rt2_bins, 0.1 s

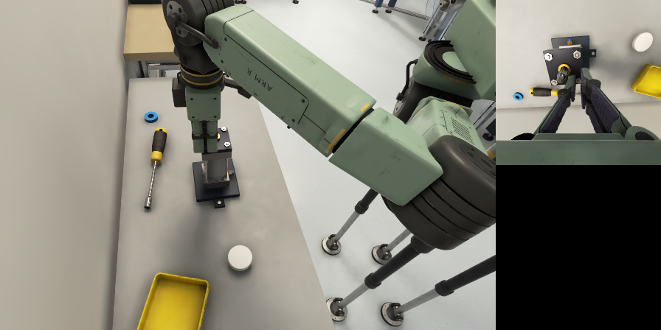R 666 131 163, 0 -1 -100, -24 97 -1, 7. Base. Camera 575 513 584, 1 -63 -78, -99 -11 8

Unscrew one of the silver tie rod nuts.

0 128 128 128 128 128 164 241 128 128 128
